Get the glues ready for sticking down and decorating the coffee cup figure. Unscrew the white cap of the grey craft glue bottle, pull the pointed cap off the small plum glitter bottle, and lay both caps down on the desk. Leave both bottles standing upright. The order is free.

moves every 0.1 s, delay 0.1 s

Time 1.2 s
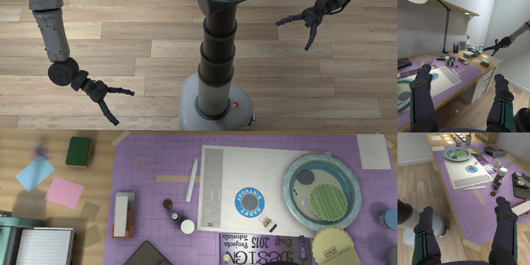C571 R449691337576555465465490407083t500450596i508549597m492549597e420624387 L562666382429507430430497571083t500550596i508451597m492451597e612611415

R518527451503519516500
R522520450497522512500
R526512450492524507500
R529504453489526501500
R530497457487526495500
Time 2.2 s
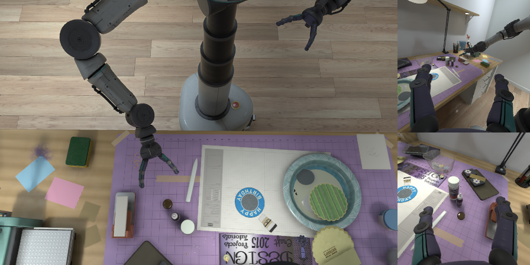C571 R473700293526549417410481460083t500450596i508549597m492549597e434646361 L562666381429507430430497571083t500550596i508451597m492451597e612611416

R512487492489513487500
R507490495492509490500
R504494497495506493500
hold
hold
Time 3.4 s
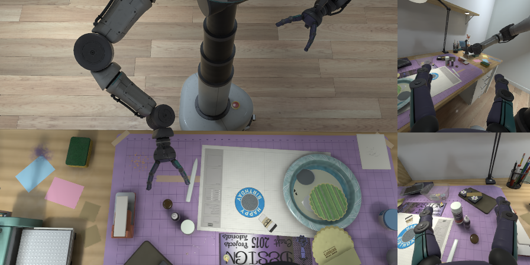C571 R480694288513526404401500487083t500450596i508549597m492549597e439653359 L562668381429507430430497571083t500550596i508451597m492451597e612612415

R500526500e501524500 L500526501e501526498
R500526500e501523500 L500526501e501526498
R500522500e500522500 L500522500e500523500
R500521500e500522500 L500521500e500522500
R499521500e500521500 L500521500e500521500
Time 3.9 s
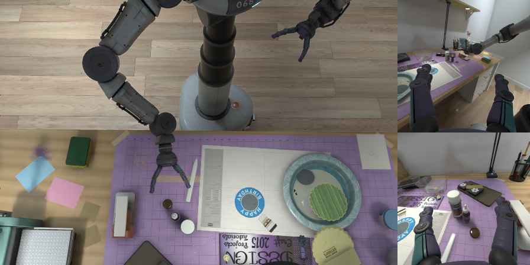C571 R480707288513526404401500487083t500450596i508549597m492549597e439666359 L562681382429507430430497571083t500550596i508451597m492451597e612625415

R500521500e500521500 L500522500e500522500
R500521500e499521500 L500521500e500521500
R500521501e499521500 L500521500e500521500
R500521501e499521500 L500521500e500521500
R500518500e499520501 L500518500e499518501
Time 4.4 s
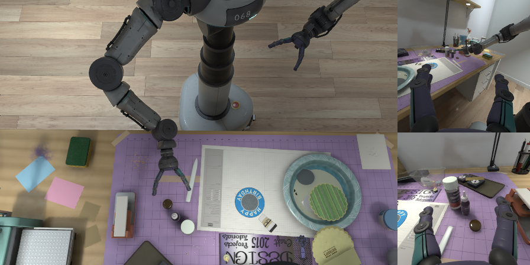C571 R480719288513526404401500487083t500450596i508549597m492549597e439677358 L562692382429507430430497571083t500550596i508451597m492451597e612637415

R500512500e498516501 L500512501e499512503
R500505500 L500505501
L500501500
hold
hold
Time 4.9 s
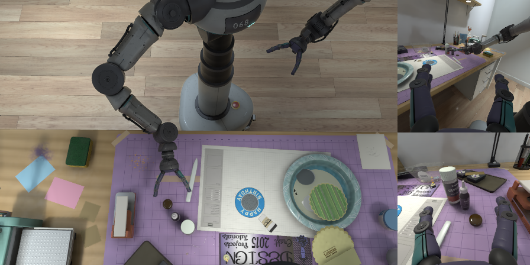C571 R480724288513526404401500487083t500450596i508549597m492549597e438683359 L562698382429507430430497571083t500550596i508451597m492451597e612642416

hold
R500501499t500502500i500498500m500498500
R500502498t500505500i500495500m500495500
R500504496t500508500i500492500m500492500
R500506495t500510500i500490500m500490500
R501507493t500510500i500489500m500489500
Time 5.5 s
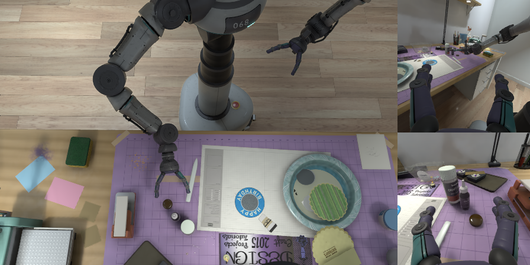C571 R480725287513526404401500487078t500455596i508544597m492544597e439684358 L562698382429507430430497571083t500550596i508451597m492451597e612642416

R501508493t500508500i500489500m500489500
R501508492t500507500i500489500m500489500
R501508492t500506500i500490500m500490500
R501508492t500506500i500496500m500496500
R501508492t500506500i500496500m500496500
